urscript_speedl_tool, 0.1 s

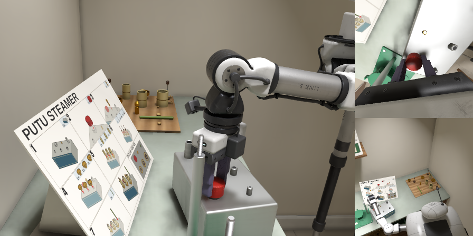R 90 344 531, -1 100 0, 65 1 76, 39. Camera 473, 2 37 93, 100 -6 0

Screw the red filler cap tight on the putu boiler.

speedl(in_tool([0.001, 0.000, 0.000, 0.00, -0.07, 2.08]), a=5)
rq_move(178)
